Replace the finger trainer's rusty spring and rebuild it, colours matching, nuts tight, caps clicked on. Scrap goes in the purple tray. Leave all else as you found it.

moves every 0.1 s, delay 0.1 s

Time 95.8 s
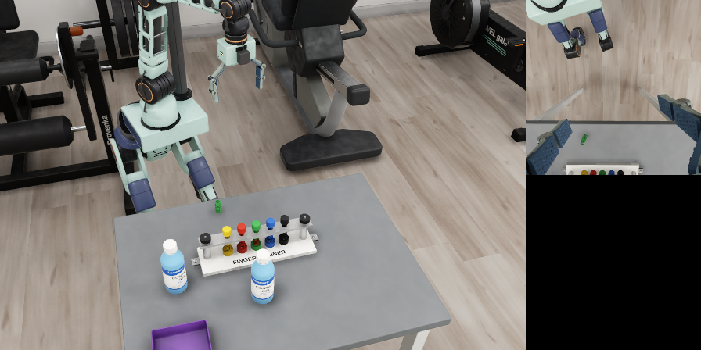C542 R481720585500600500586500551138e416665643

hold
B503501498
B512505493
B523510486
B535515479
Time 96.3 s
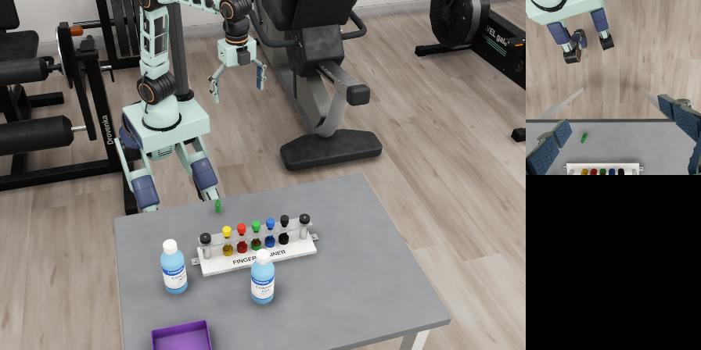C542 R482720582500600500587500550138e417665641

B544519472
B552521468
B557523465
B559524463
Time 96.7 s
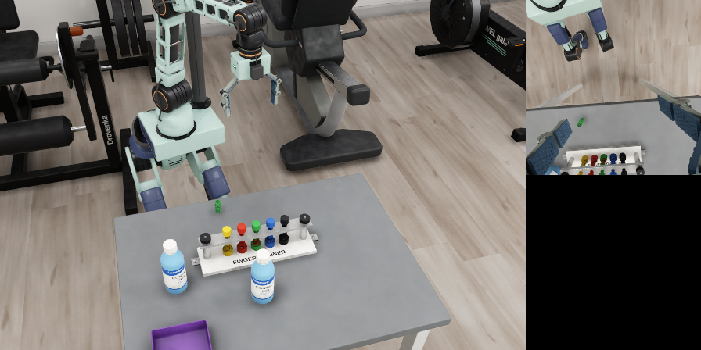C542 R493720562500600500591500542138e431665628

B559524463
B557523465
B552521468
B546519471
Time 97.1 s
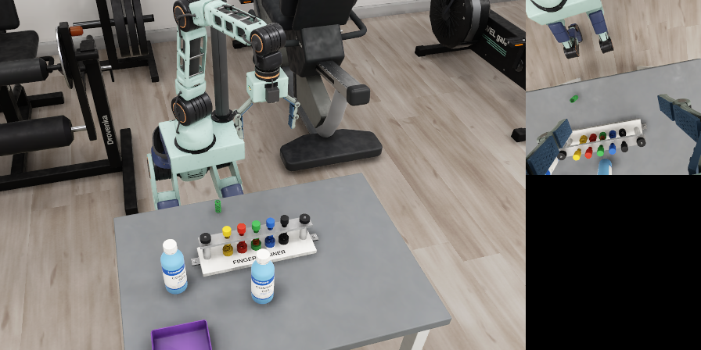C542 R503720536500600500595500532138e450665608

B537515477
B527511483
B516507490
hold
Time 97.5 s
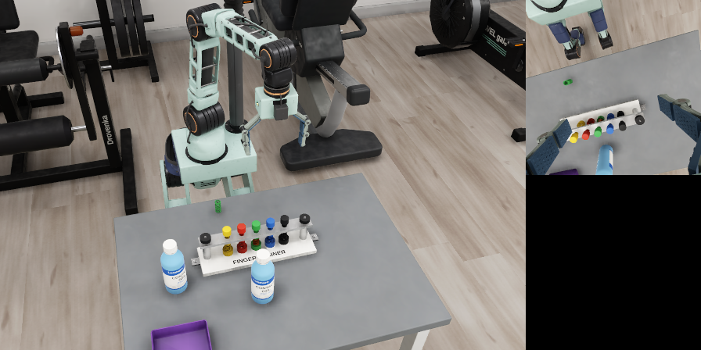C542 R508721519500600500597500526138e460665593

hold
hold
hold
hold
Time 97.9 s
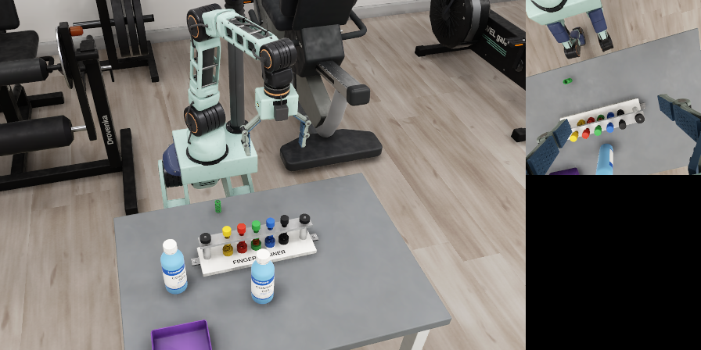C542 R508720519500600500597500525138e461665592

hold
B503499500
B513497500
B528494500
B542491500
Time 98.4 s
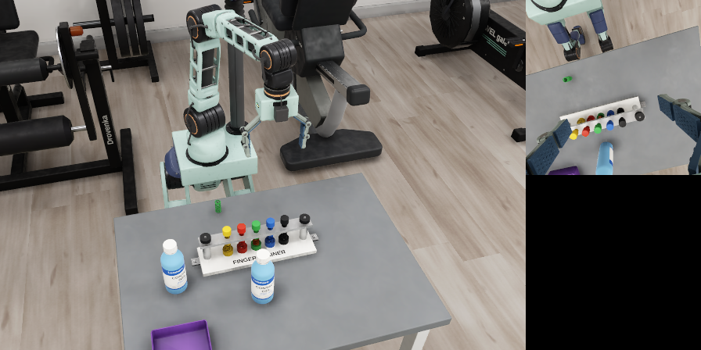C542 R508720516500600499597500525138e461665590

B549489500
B550489500
B544490500
B531493500
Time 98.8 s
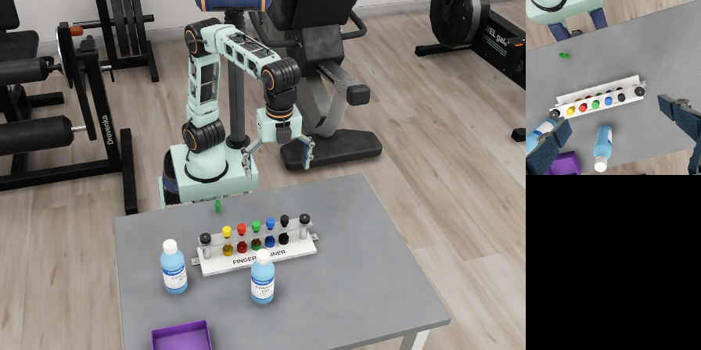C542 R509720494500600500597500525138e462665570

B514497500
hold
hold
hold
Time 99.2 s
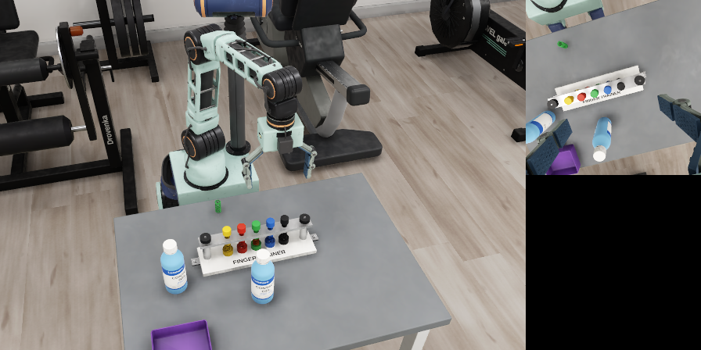C542 R510720489500600500597500525138e462665561

hold
hold
R503502501500506500492
R507506502500514500473
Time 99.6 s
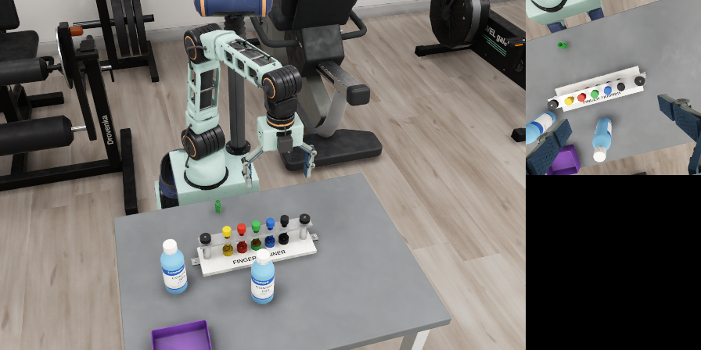C542 R510720489500600500597500525138e462665562

R513510504500526500500
R516513505500537500464
R517514505500545500500
R517515505500550500474
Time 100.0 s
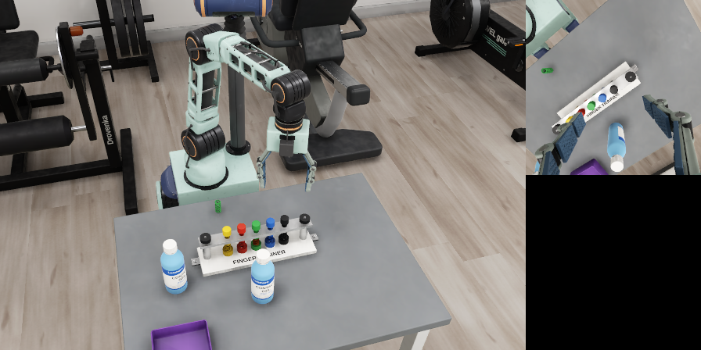C542 R515725490500600500598500480094e463665561

R516515505500552500500
R515515505500552499471
R514515504500552499500
R513516504500552500477
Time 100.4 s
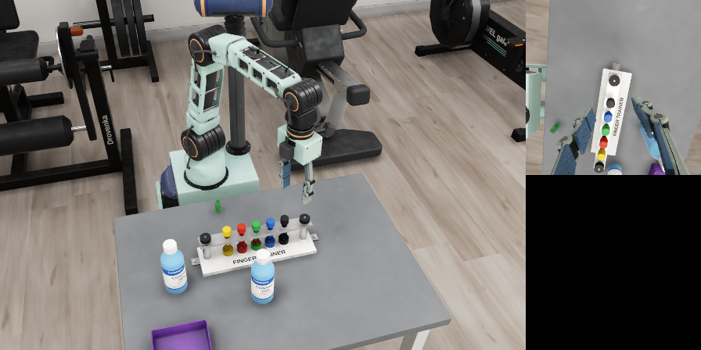C542 R522732493500600500557500418060e466666560

R513518503500553500500
R512519503500553500500
R509521503500549500500
R507521503500542500500
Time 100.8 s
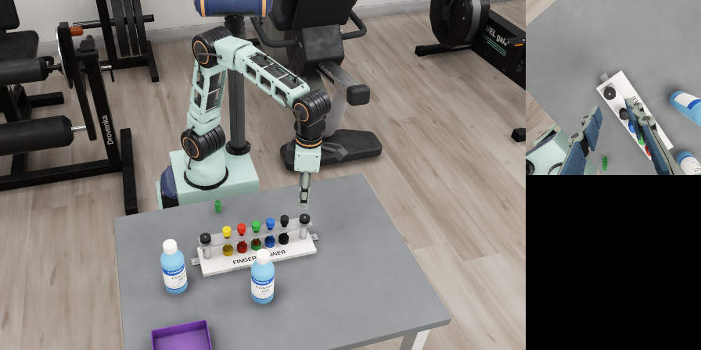C542 R527740494499600500482500402043e468666559

R504517501500531499500
R502511500500520499500
R500505500500509500500
hold
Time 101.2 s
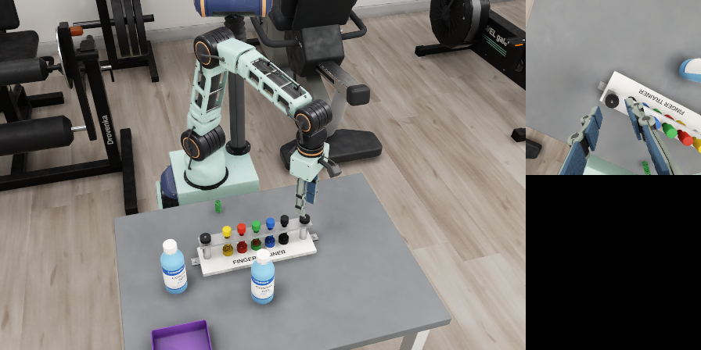C542 R529746495500600501445501417043e469667559

hold
R500500500
hold
R500503501
R501507501
R501512501499500500500
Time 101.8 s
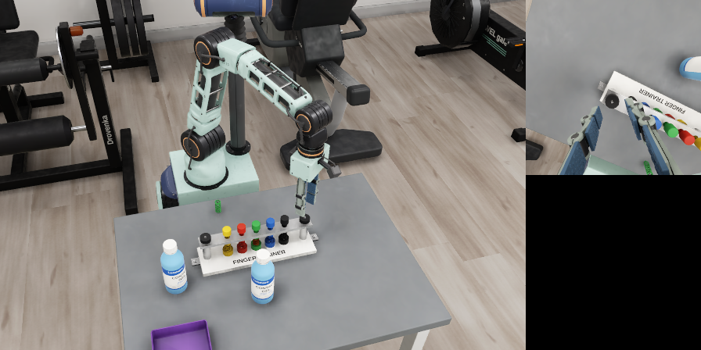C542 R529747495500600500445500417043e470667559

R501517500
R500519500
R500518500
R500513500
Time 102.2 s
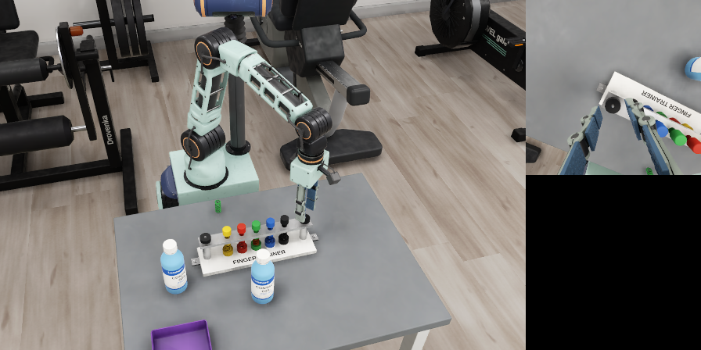C542 R529753495500600500445500417043e470667558

R500509500
hold
hold
R500500500
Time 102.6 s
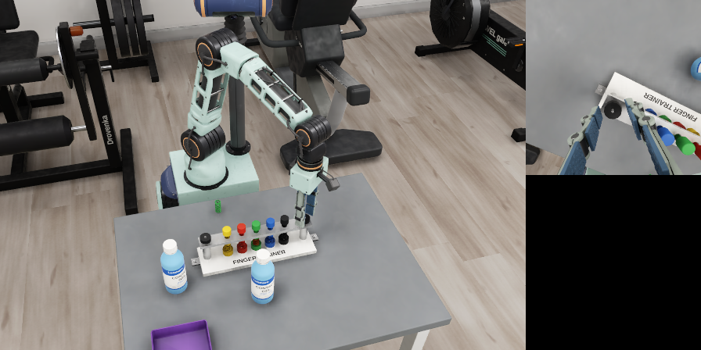C542 R529758495500600500445500417043e471667558

R500500500500500500474
hold
hold
hold
hold
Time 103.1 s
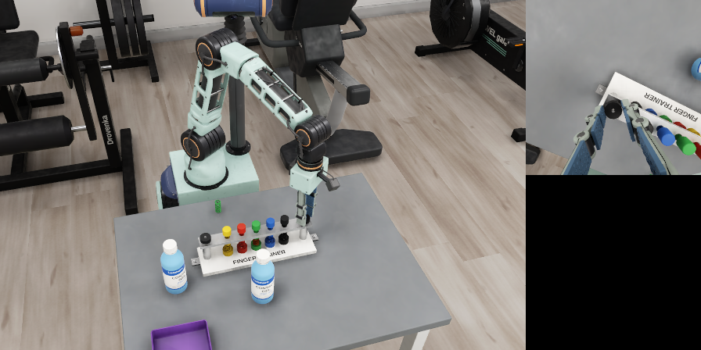C542 R529758495500600500445500417030e471667558

hold
R499500499500493500500
R499500499500480500500
R499500499500464500500
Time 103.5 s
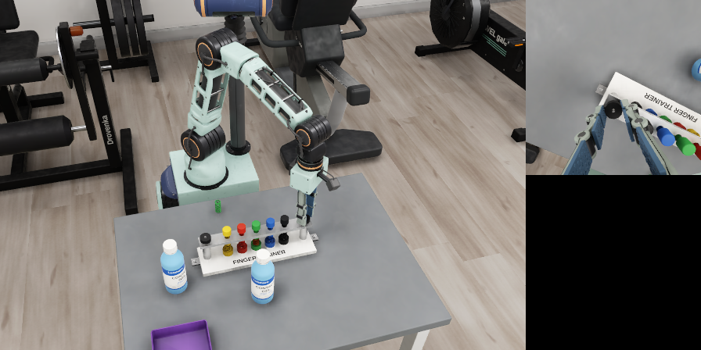C542 R529758495500600500448500415029e471667558

R499500499500452500500
R499500499500446500500
R499500499500444500500
R499500498500443500500
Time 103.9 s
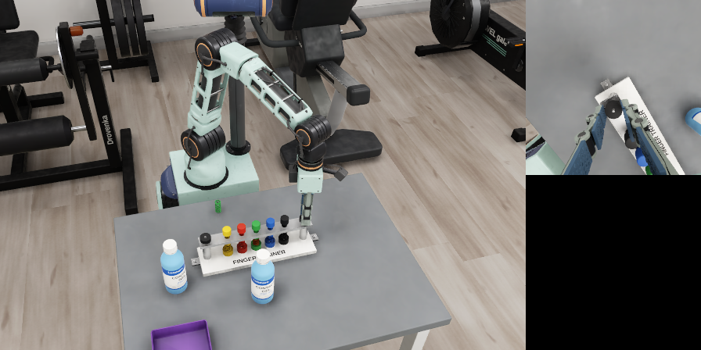C542 R529758495500600500509500400029e470667558

R499500498500443500500
R499500498500443500500
R499500498499443500500
R500500498499443500500
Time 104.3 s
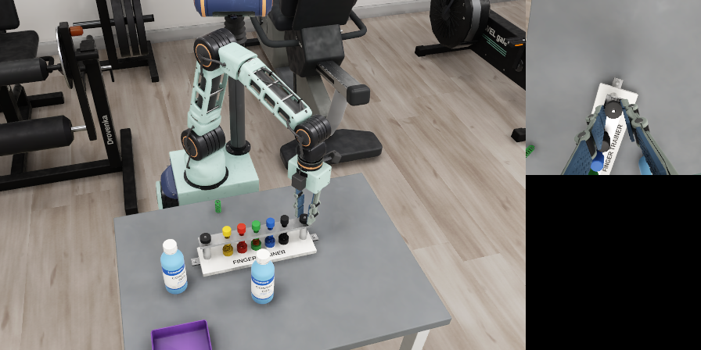C542 R529758496500600500580500440029e470667557

R500500498499444500500
R500500497499443500500
R500500497500444500500
R500500497500443500500
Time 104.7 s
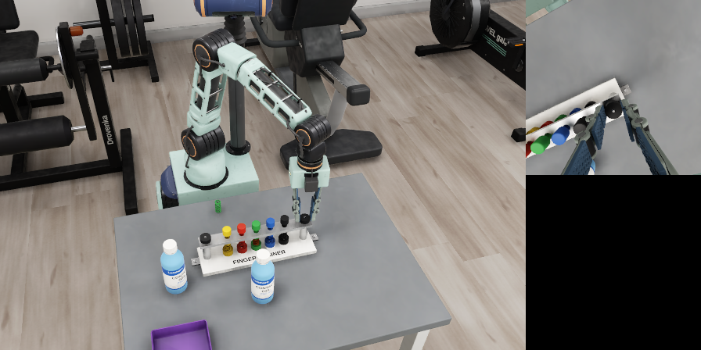C542 R529757496500600500598500519029e469667556

R500500498499443499500
R501500498499443499500
R501500498500443500500
R501500498500443500500
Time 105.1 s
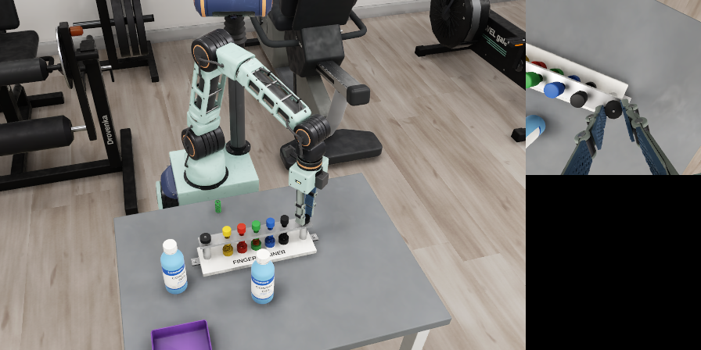C542 R529757495500600500552500585029e468667556

R501500498500443499500
R501500498500443499500
R501500499500443500500
R501500499499444500500
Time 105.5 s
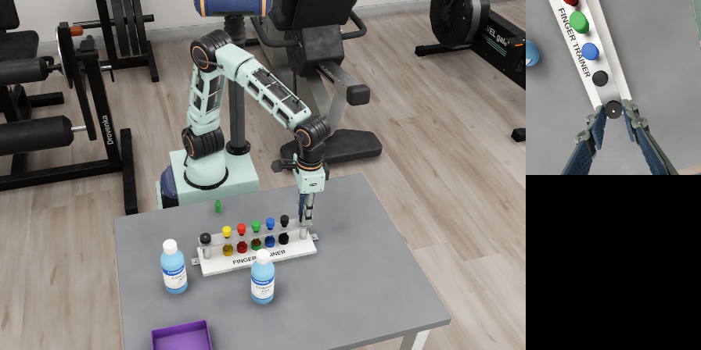C542 R529757495500600500471500596029e468667555

R501500499500443500500
R501500499500443500500
R501500499500444500500
R501500499500444500500
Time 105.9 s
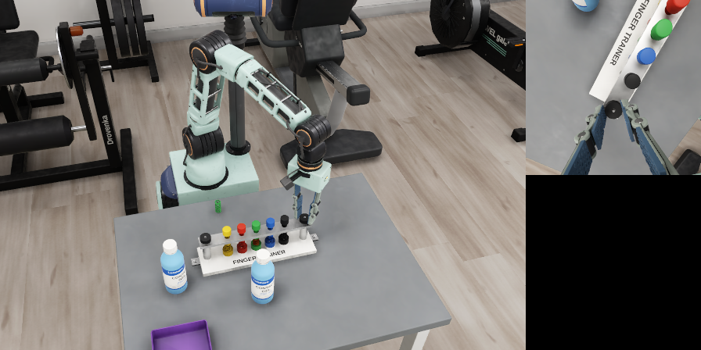C542 R529757495500600500410500543029e467667554

R500500499500444500500
R500500499500448500500
R500500499500458500500
R500500499500472500500
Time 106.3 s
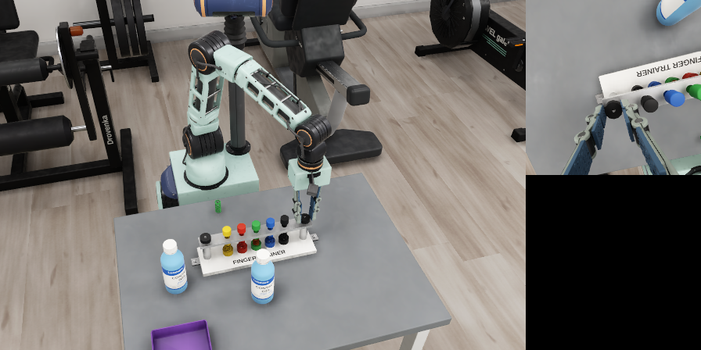C542 R529757495500600500407500464029e466667553

R500500499500487500500
hold
hold
R499500499500514500510
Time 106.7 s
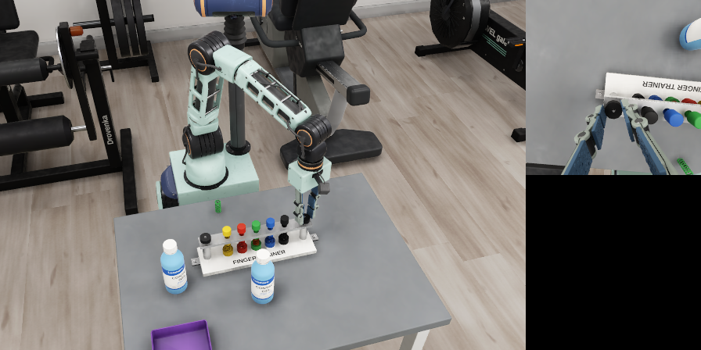C542 R529757495500600500419500441029e466667553

R499500499500530500500
R499500499500543500500
R500500500500552499500
R500500501500556500500
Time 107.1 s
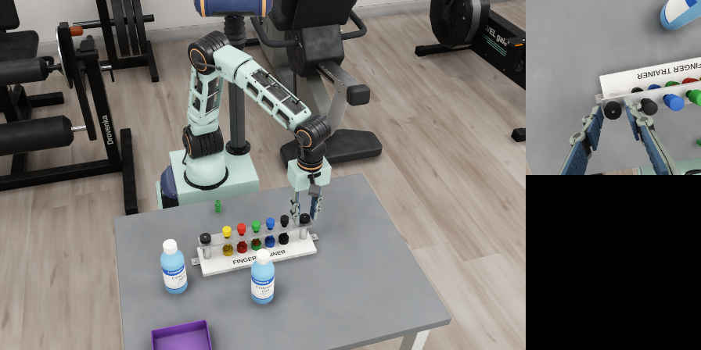C542 R529757495500600500403500475039e467667553

R500500501500556500500
R501500500500556500500
R500500500500556500500
R500500500500556500500
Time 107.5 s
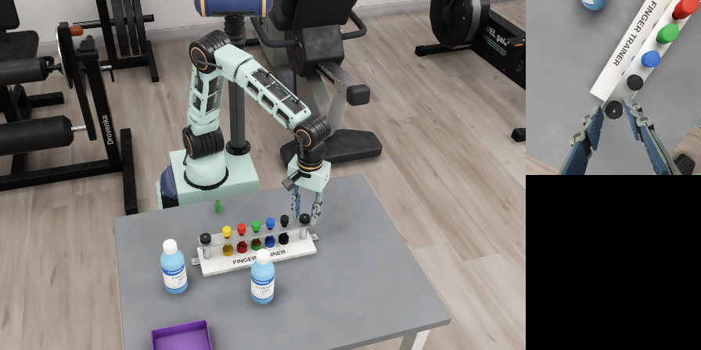C542 R529757495500600500416500555039e467667554

R500500500500556500500
R500500500500556500500
R500500500500556500500
R500500500500556500500
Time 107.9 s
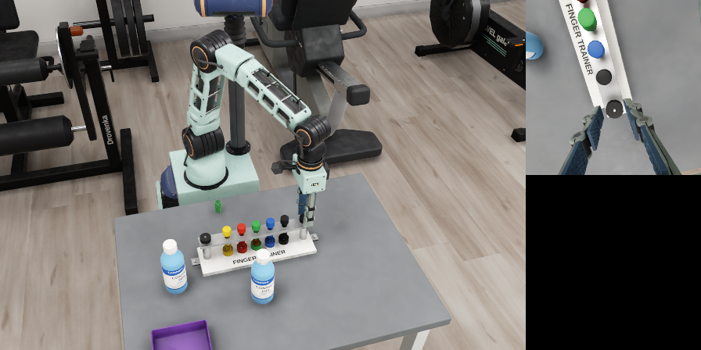C542 R529757495500600500485500599039e468667555

R500500500500556500500
R500500500500556499500
R500500500500556499500
R500499500500556500500
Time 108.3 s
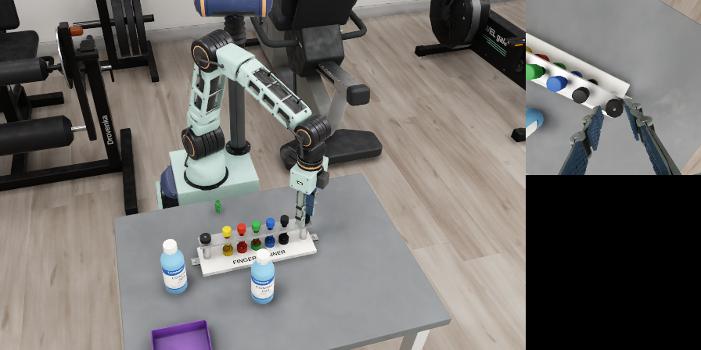C542 R529757495500600499563500578039e468667556

R500500500501557500500
R500500500501556500500
R500500500500556500500
R500500500500556500500
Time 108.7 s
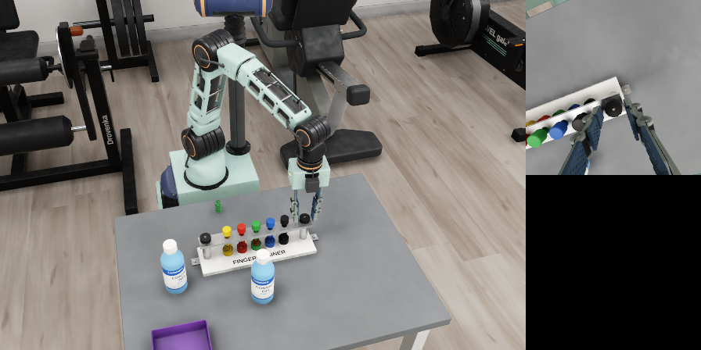C542 R529757495500600500600500506039e469667556

R500500500500554500500
R500500500500544500500
R500500500500532500478
R500500500500520500500
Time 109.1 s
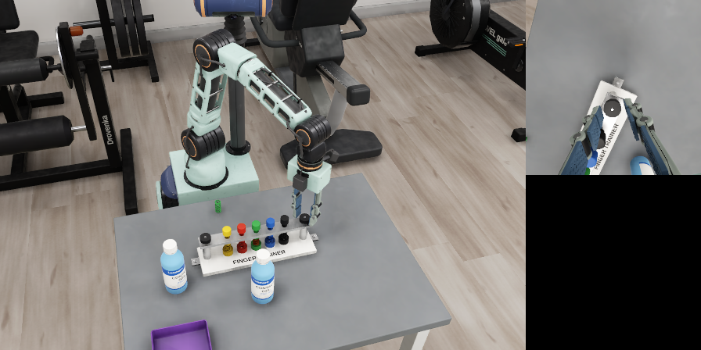C542 R529757495500600500576500435039e469667557

hold
R501500500500490500500
R501500500500473499500
R501500500500457499500
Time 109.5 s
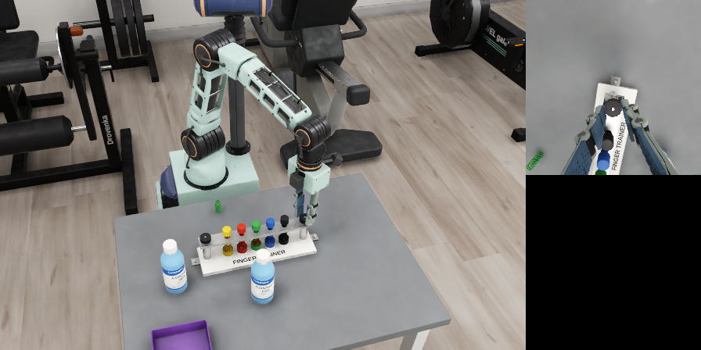C542 R529757495500600500567500426029e470667557

R501500500499448500500
R501500500499445500500
R500500500500444500500
R500500500500444500500
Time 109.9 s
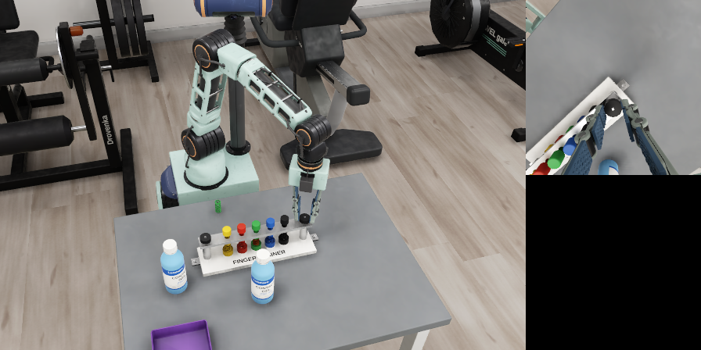C542 R529757495500600499599500488029e469667556

R499500500500444500500
R499500500500443500500
R499500500500443500500
R498500500500444500500
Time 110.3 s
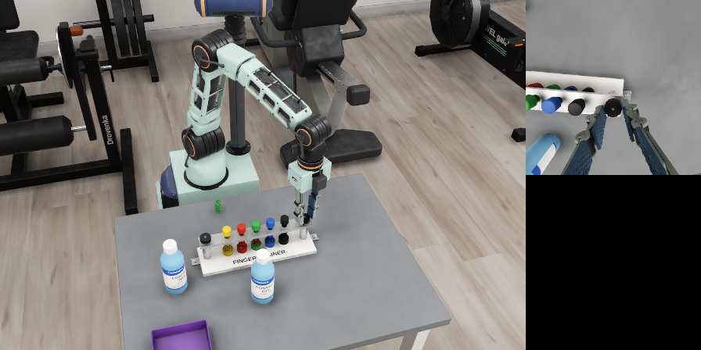C542 R529757495500600499575500566029e468667556

R498500499500445500500
R498500499500445501500
R498500499500444501500
R498500498500445501500
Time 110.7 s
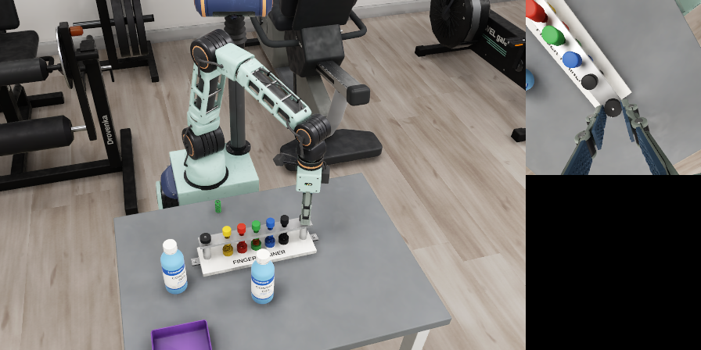C542 R530757495501600500501500600029e468667555

R498500498500444500500e501500501
R498500497499444500500
R498500497499444501500
R498500496499445500500
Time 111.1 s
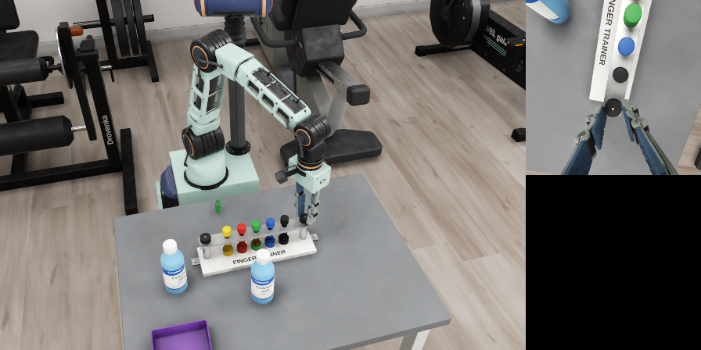C542 R529757496501600501427500568029e468667555

R498500496499444500500
R499500496499444500500
R499500496498446500500
R500500496499453500500
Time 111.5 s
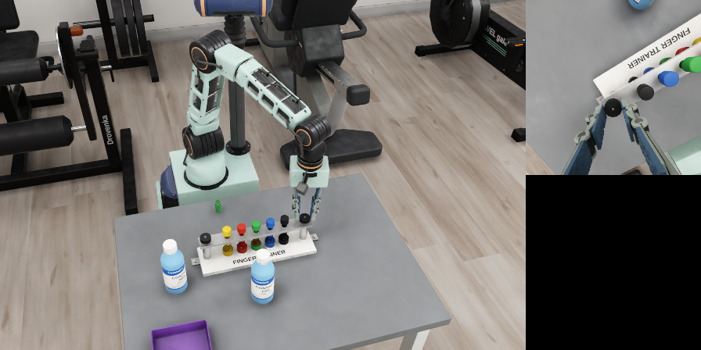C542 R529757496500600501400500492029e467667554

R500500496499465500500
R500500496499480499500
R500500496499493499500
hold
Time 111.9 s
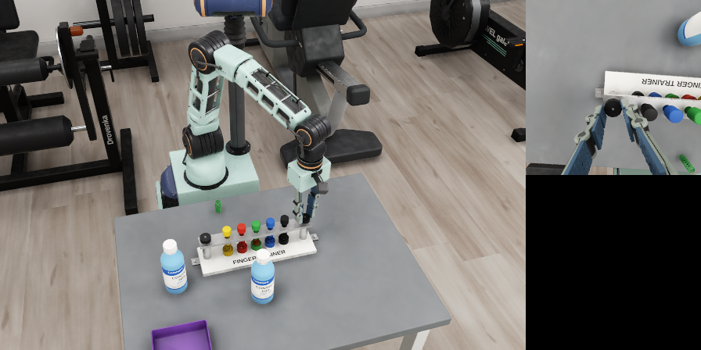C542 R529757496500600501418500442029e467667554

hold
R500500499500500500500
hold
hold
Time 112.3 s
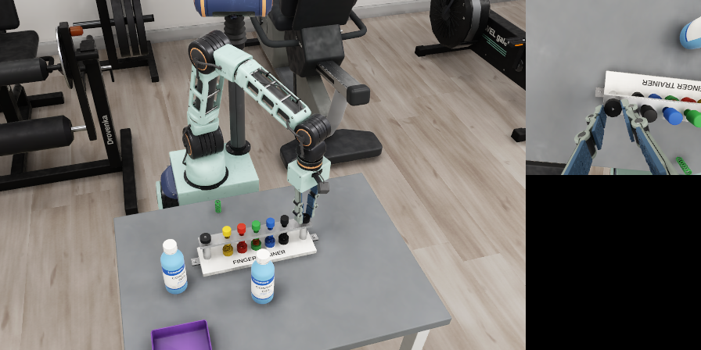C542 R529757496500600501420500440029e467667554

hold
R500500500500500500500
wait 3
R500500500500503500510
R500500498499515499500
R501500497499529499500
R501500499500542500500
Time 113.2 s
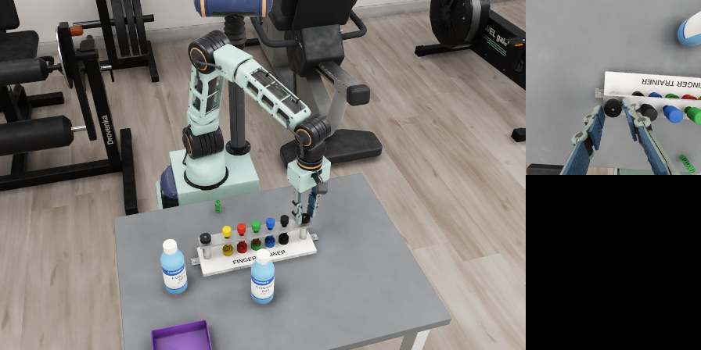C542 R529757495500600500415500448039e466667554

R501500499500551500500
R500500500500555500500
R499500500500556500500
R500500500500556500500
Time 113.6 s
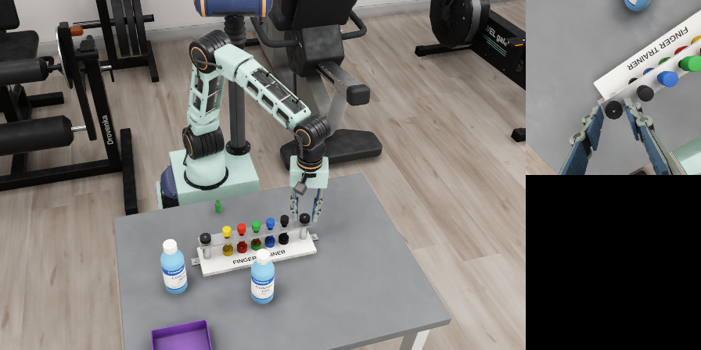C542 R529757495500600500401501517039e467667555

R500500500500556500500
R500500500500556500500
R500500500500556500500
R500500500501556500500
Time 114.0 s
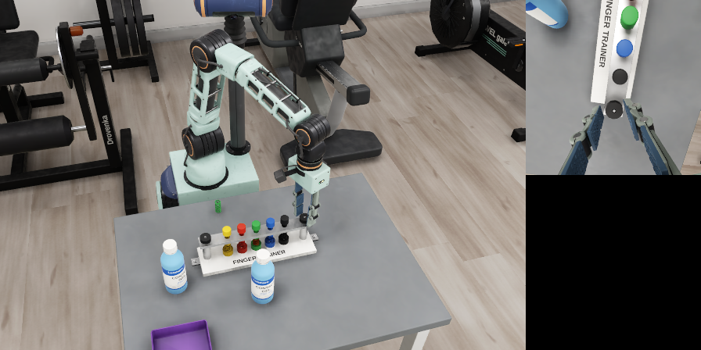C542 R529757495500600499446501584039e468667555

R500499500501556500500
R500500500500556500500
R500500501500556500500
R500500500500556500500
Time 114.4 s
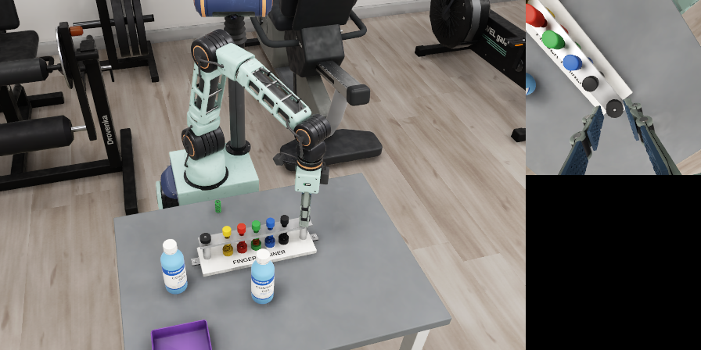C542 R529757495500600500526500597039e468667556

R500500500500556500500
R500500500500556500500
R500500500500555500500
R500500500500556500500
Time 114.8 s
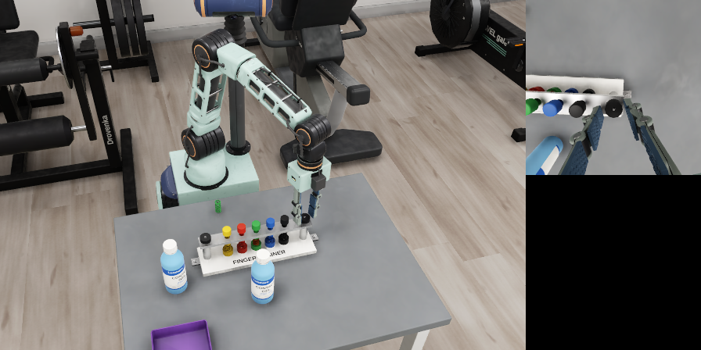C542 R529757495500600500589500545039e469667556

R500500500500556500500
R500500500500556499500
R500500500500553499500
R500500500500545500500
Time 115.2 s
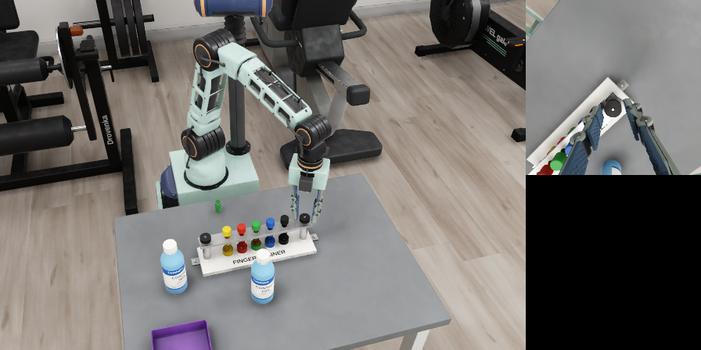C542 R529757495500600500594500465039e469667557

R500500500500533500479
R500500500500520500500
R500500500500507500500
R500500500500489500500
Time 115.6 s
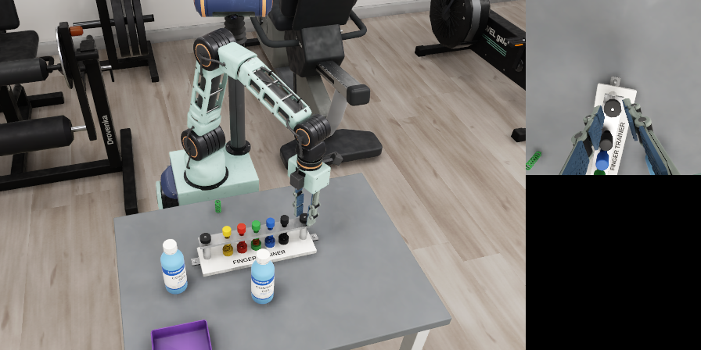C542 R529757495500600500564500423031e470667557

R501500499500473500500
R501500500500458500500
R501500500500448500500
R500500500500444500500
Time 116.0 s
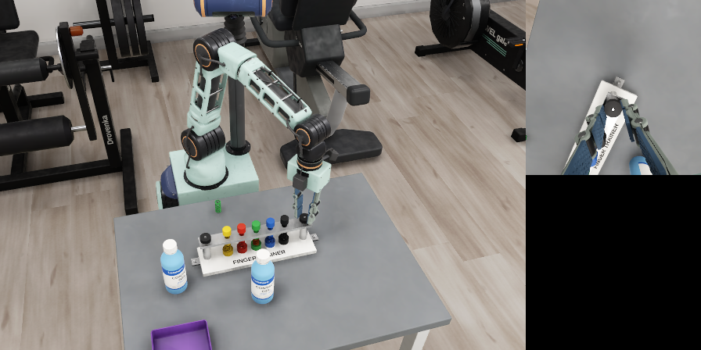C542 R529757495500600500586500450028e469667557

R500500500500444500500
R500500500500445500500
R500500500500444500500
R499500500500444500500
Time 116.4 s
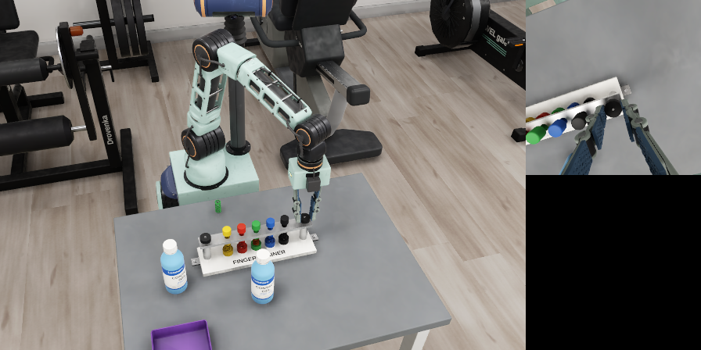C542 R529757495500600500595500530028e469667556

R499500500500444500500
R499500500500444500500
R499500499500444500500
R499500499500444500500
